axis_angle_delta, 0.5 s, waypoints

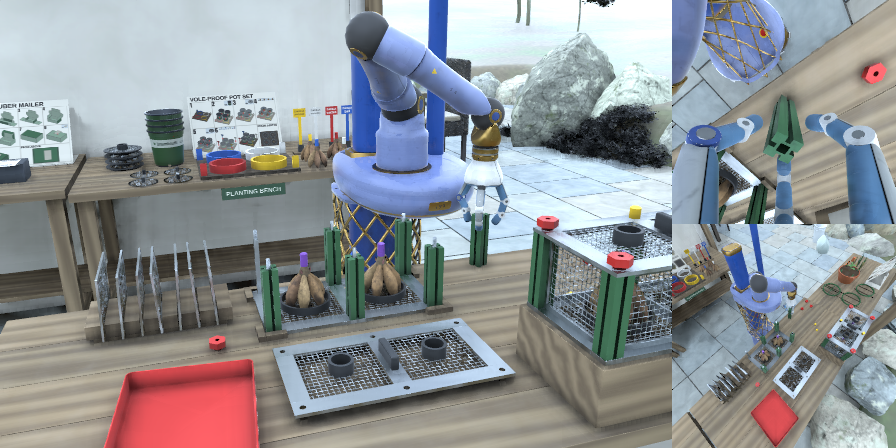R 326 97 115, 0 -1 -100, 90 44 0, 56, tips 0 -36 147, 31 18 147, -31 18 147. Base. Camera 1543 -587 584, -91 24 -33, 27 96 -3

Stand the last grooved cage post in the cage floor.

position: -0.1 0.0 0.0; rotation: 0.56 0.83 0.02 0.4; gripper: 2.6; thumb: 0.0 1.7 -0.3; index: -1.9 -1.1 -0.5; middle: 1.7 -1.0 -0.4
base: 0.0 0.0 0.0
